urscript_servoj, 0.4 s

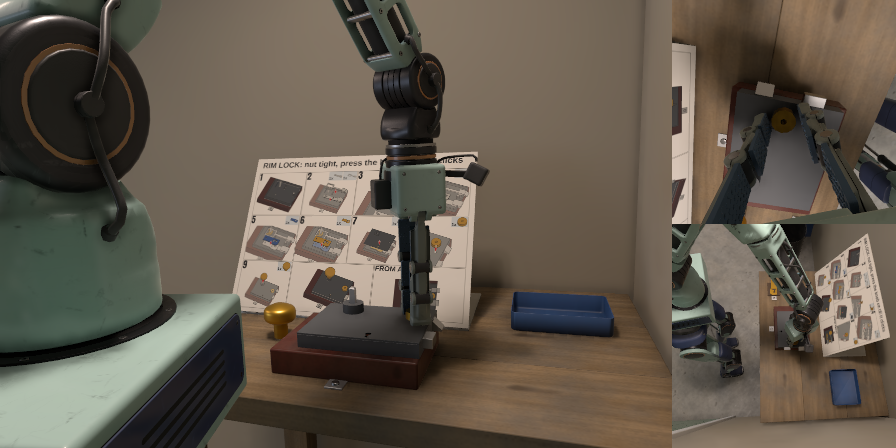R joints 25 29 -10 117 8 35 34, 387 -239 83, 0 0 -100, -97 -26 0, 35. Torso joints 435. Base. Camera -299 -247 304, 97 15 -16, 15 -99 -5
servoj([0.4404, 0.5016, -0.1761, 2.0371, 0.1413, 0.6140, 0.5956])
rq_move(190)
set_torso([0.435])
set_base([0.000, 0.000, 0.0000])

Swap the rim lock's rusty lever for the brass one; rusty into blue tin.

servoj([0.2615, 0.5304, -0.3939, 2.0350, 0.3299, 0.6384, 1.2933])
